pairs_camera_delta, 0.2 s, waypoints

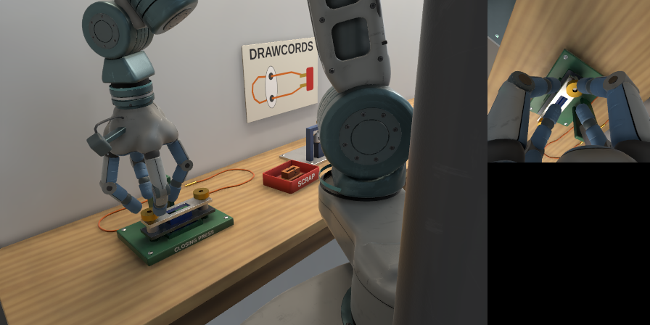R -148 57 593, 6 90 43, -51 -34 79, 40, tips 0 -30 158, 29 0 157, 0 29 157, -30 0 157. Camera 1197, -7 -93 -35

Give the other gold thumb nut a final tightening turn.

position x=+26 y=-2 z=+0 rotation rx=-2.0 ry=-23.8 rz=-10.5 grip=+1 thumb thumb_x=+0 thumb_y=-1 thumb_z=-1 index index_x=+1 index_y=+0 index_z=-1 middle middle_x=+0 middle_y=+0 middle_z=+0 ring ring_x=-1 ring_y=+0 ring_z=-1
